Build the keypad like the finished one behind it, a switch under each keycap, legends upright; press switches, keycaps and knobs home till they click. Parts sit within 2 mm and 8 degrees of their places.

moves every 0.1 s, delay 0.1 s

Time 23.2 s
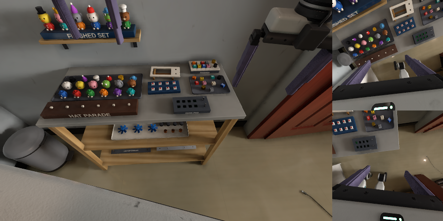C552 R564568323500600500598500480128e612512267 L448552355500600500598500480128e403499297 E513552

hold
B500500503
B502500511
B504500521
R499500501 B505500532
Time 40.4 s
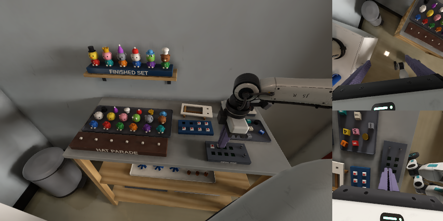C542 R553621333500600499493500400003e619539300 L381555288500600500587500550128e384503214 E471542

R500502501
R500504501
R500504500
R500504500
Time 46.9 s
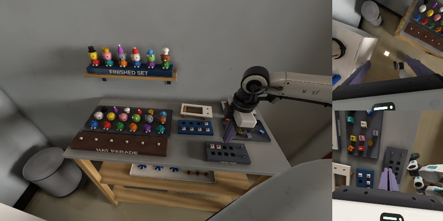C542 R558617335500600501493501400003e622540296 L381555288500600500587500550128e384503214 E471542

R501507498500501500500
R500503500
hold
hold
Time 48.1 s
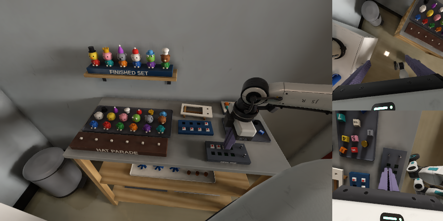C542 R560624334500600500493500400003e622540296 L381555288500600500587500550128e384503215 E471542

R501516500
hold
hold
R501508500
R501501500499501500510
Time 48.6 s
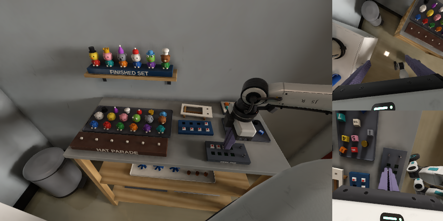C542 R560624334500600501494500400003e622540296 L381556288500600500587500550128e384503215 E471542

R500500500
hold
R500500500
hold
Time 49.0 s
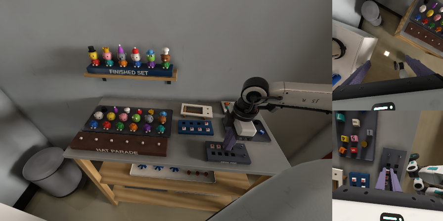C542 R559623333500600500493500400013e622540295 L381555288500600500587500550128e384503214 E471542

hold
hold
R500491500
R500483501
R498485506
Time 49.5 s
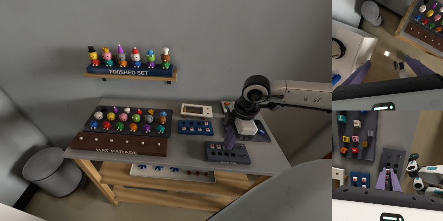C542 R560621333500600500493500400013e623540294 L381555288500600500587500550128e384503214 E471542

R495491513500499499500
R491495525
R488498535500499500500
R486499541
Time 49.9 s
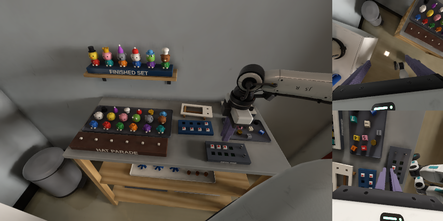C542 R556617341500600500494500400013e620539299 L381555288500600500587500550128e384503214 E471542

R485500544
R486501543501499500500
R487503539e475495523
R490506529
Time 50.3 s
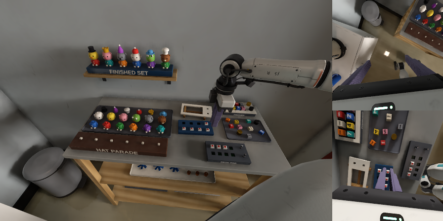C542 R550617360500600499495499400013e609538312 L381555288500600500587500550128e384503214 E471542

R494508517
R498509507
R500507502
hold
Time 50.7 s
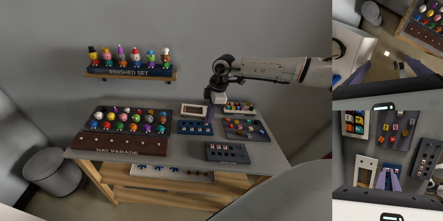C542 R547621367500600500495500400013e602537318 L381555288500600500587500550128e384503214 E471542

hold
hold
R500506500500498500500
R500511500
R500510499500499500500
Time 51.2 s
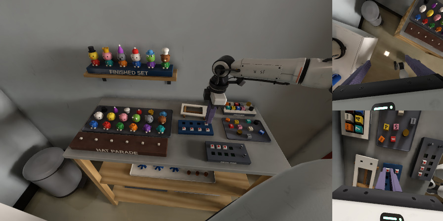C542 R547622367500600500496500400013e602538318 L381555288500600500587500550128e384503214 E471542

R500506500
R500502500
hold
R500500500500500500487
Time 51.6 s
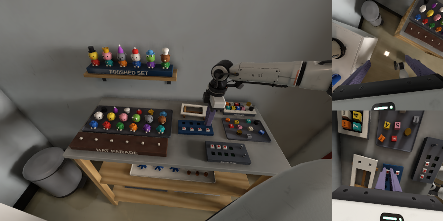C542 R547625367500600500497500400013e602539318 L381555288500600500587500550128e384503214 E471542

R500500500
hold
hold
hold
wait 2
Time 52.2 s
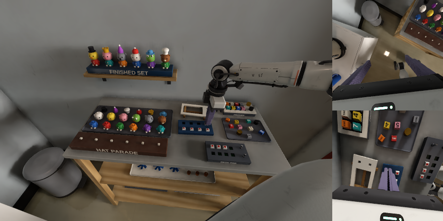C542 R547625367500600500497500400003e602539318 L381555288500600500587500550128e384503214 E471542

hold
R500493500
R500486499
R503481494
R507481487
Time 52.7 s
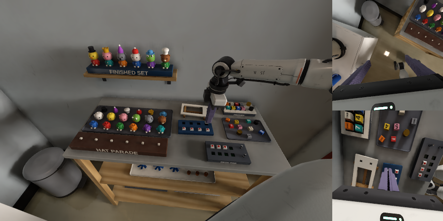C542 R547621366500600500497500400003e602538318 L381555288500600500587500550128e384503214 E471542

R513486475500501500500
R519492464499502500500
R523497458
R523500456499501500500
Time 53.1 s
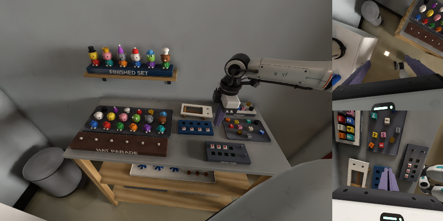C542 R554615354500600501496501400003e611538309 L381555288500600500587500550128e384503214 E471542

R522502456499502500500
R520504460
R515510471499501500500
R509514483
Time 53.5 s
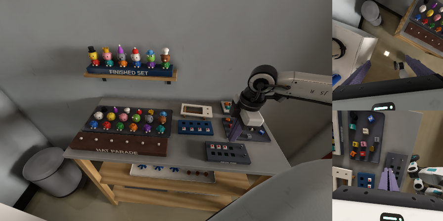C542 R563616337500600501494501400003e624540293 L381555288500600500587500550128e384503214 E471542

R504512492
R501507498
hold
hold
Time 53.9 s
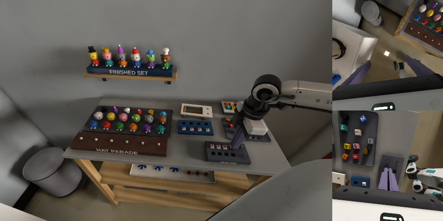C542 R566621332500600500493500400003e626540289 L381555288500600500587500550128e384503214 E471542

hold
R500502500
R500504500500501500500
R500505500
R500505500
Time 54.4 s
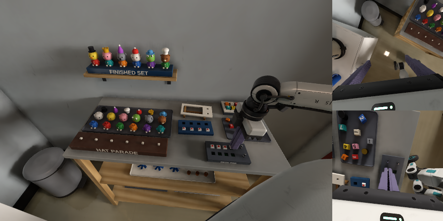C542 R566622332500600500493500400003e625540289 L381555288500600500587500550128e384503214 E471542

R500507500
R500509500
R500512500
R500516500
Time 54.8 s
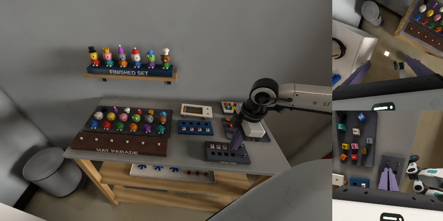C542 R566624333500600500493500400003e625540290 L381555288500600500587500550128e384503215 E471542

R501517500
hold
hold
hold
R500508500e499503501
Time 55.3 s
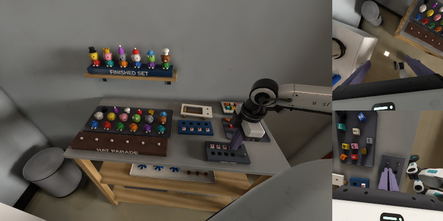C542 R566624334500600501493501400003e625540291 L381556288500600500587500550128e384503215 E471542

R500502500499500499510e499504499
R500500500
hold
hold
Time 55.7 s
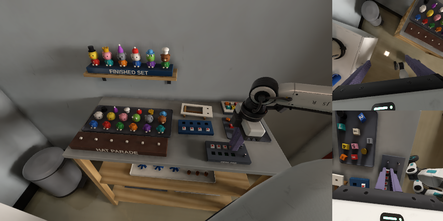C542 R566623333501600500493500400013e625541290 L381555288500600500587500550128e384503214 E471542

R500500500
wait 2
R500491500
R499483501
R494485504
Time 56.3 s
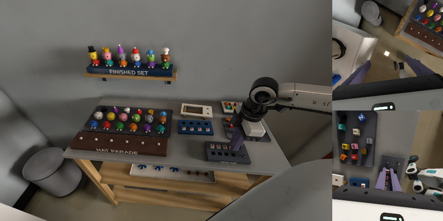C542 R566622332501600500493500400013e625541289 L381555288500600500587500550128e384503214 E471542

R487491508
R475495515500499500500
R463497521
R457499525
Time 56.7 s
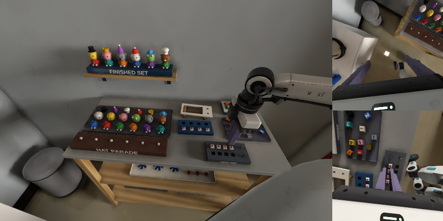C542 R561617335501600500493500400013e622540296 L381555288500600500587500550128e384503214 E471542

R455500527
R454500527501499501500e460492539
R454501527
R456501526501499500500
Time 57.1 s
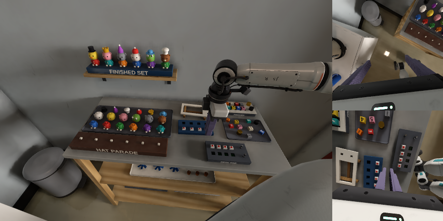C542 R539617347500600500494500400013e605537315 L381555288500600500587500550128e384503214 E471542

R460504523500499500500
R471506517
R483508511
R492507505
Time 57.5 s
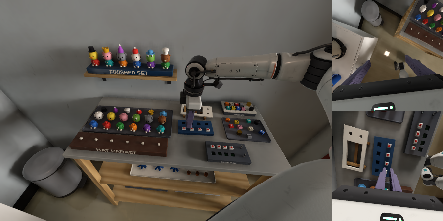C542 R522618357501600499495499400013e588536326 L381555288500600500587500550128e384503214 E471542

R498506501
hold
hold
hold
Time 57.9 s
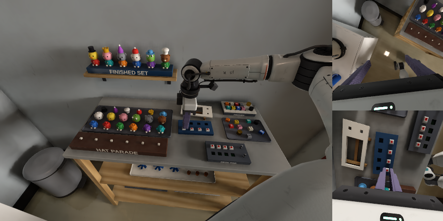C542 R520621358500600500495500400013e586537327 L381555288500600500587500550128e384503214 E471542

R500506501500499500500
R500511501
R500510501500499500500
R500506500
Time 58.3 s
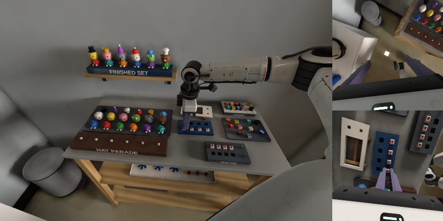C542 R520623358500600500496500400013e586538327 L381555288500600500587500550128e384503214 E471542

hold
hold
R500500501500500500487
hold
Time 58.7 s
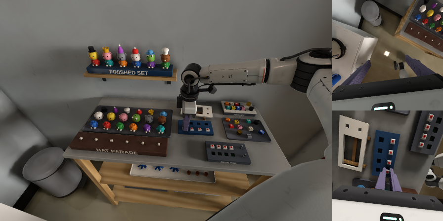C542 R520625358500600500497500400013e586539327 L381555288500600500587500550128e384503214 E471542

R500500500
hold
hold
hold
R500493500
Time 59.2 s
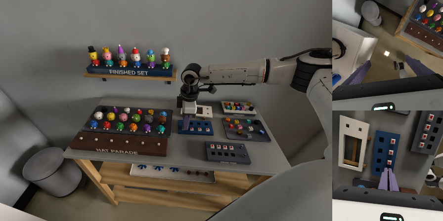C542 R520625359500600500497500400003e585539327 L381555288500600500587500550128e384503214 E471542

R501486499
R503483495
R508483490
R514486482500501500500e519493490
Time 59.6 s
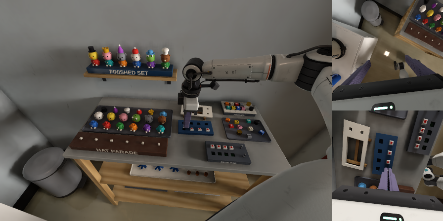C542 R521619357500600500497500400003e587537326 L381555288500600500587500550128e384503214 E471542

R521490474e526494485
R525495469500501500500
R526499467499501500500
R527500467499501500500
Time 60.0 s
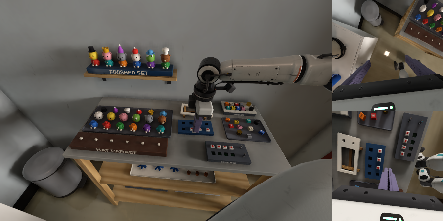C542 R531615345500600501495501400003e599535320 L381555288500600500587500550128e384503214 E471542

R527501467
R525503468499501499500
R522506471
R517510479499501500500
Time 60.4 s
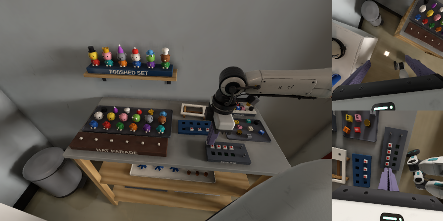C542 R542616331500600501494501400003e612538309 L381555288500600500587500550128e384503214 E471542

R510512487
R504510494
R501507499
R500503501
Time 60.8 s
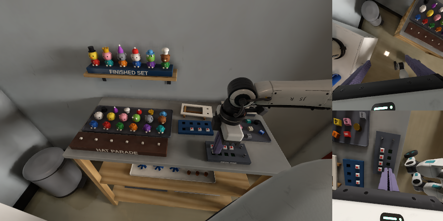C542 R546620326500600500493500400003e617539303 L381555288500600500587500550128e384503214 E471542

hold
R500500500
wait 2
R500502500
R500504500
R500504500
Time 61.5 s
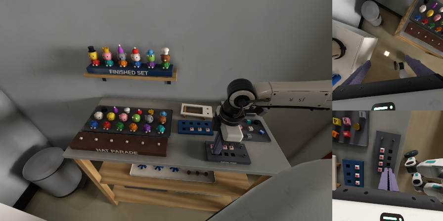C542 R546621326500600500493500400003e617539303 L381555288500600500587500550128e384503214 E471542

R500505500
R500507500
R500509500
R500512500
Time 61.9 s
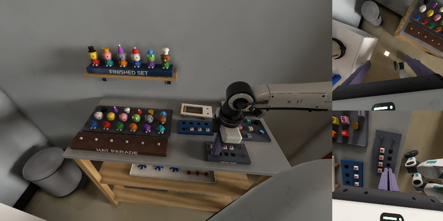C542 R546623327500600500493500400003e616540304 L381555288500600500587500550128e384503214 E471542

R501515500
R501516500
hold
hold
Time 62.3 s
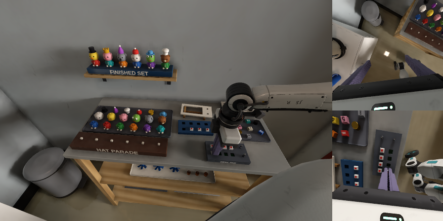C542 R546624327499600501493501400003e616540305 L381555288500600500587500550128e384503215 E471542

R501508500
R501502500500500499510
R500500500500500499500
hold
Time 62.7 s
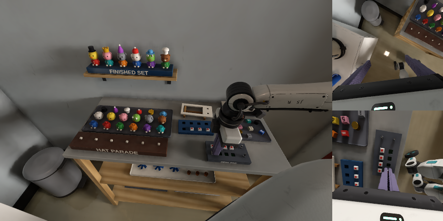C542 R546623326500600500493500400003e616540304 L381555288500600500587500550128e384503214 E471542

hold
hold
hold
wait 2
R500491500
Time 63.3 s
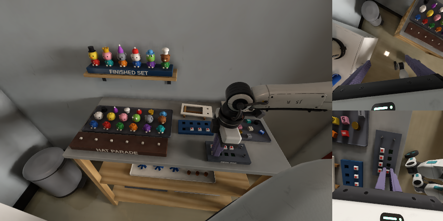C542 R546623327500600500493500400013e616540304 L381555288500600500587500550128e384503214 E471542

R500483501
R498485505
R494491512
R487495523
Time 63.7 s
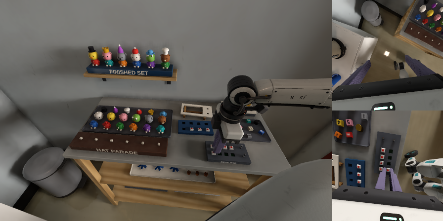C542 R546619327500600500493500400013e616539304 L381555288500600500587500550128e384503214 E471542

R482497534e478493525 Le500500499
R479499539500499500500e474492527
R478500541e471493526
R479502540500499500500
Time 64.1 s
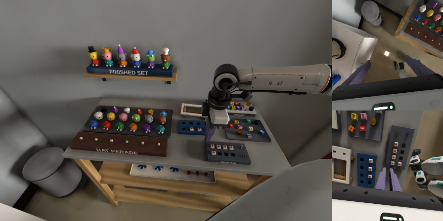C542 R539617341500600500494500400013e607537314 L381555288500600500587500550128e384503214 E471542

R481503537
R486506527501499501500
R492508516
R497508507
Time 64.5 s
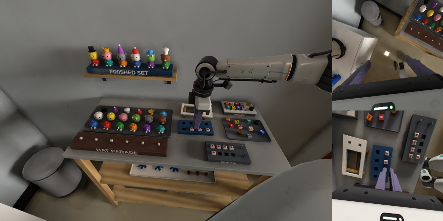C542 R530618356500600499495499400013e595536322 L381555288500600500587500550128e384503214 E471542

R499507502
hold
hold
hold
